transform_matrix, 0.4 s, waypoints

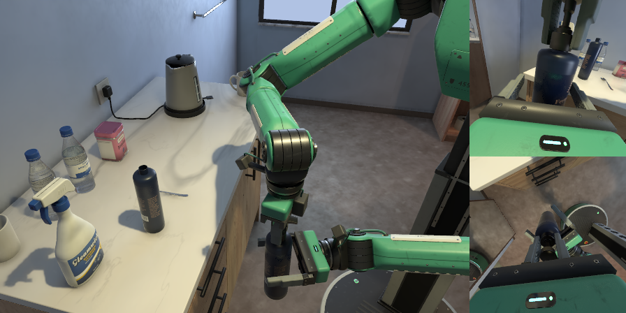R 534 -233 307, -2 -1 -100, -95 -30 2, 29. L 554 -244 222, 78 -63 0, -63 -78 0, 95. Camera 951 36 850, -59 -56 -58, -69 73 0
right matrix: 0.298 -0.954 -0.019 0.534 -0.954 -0.298 -0.005 -0.233 -0.001 0.020 -1.000 0.307; gripper: 0.029
left matrix: -0.005 -0.630 0.777 0.554 -0.001 -0.777 -0.630 -0.244 1.000 -0.003 0.003 0.222; gripper: 0.095

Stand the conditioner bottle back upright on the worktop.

right matrix: 0.307 -0.952 -0.016 0.534 -0.952 -0.307 -0.006 -0.238 0.001 0.017 -1.000 0.311; gripper: 0.024
left matrix: -0.003 -0.627 0.779 0.537 -0.001 -0.779 -0.627 -0.231 1.000 -0.002 0.002 0.222
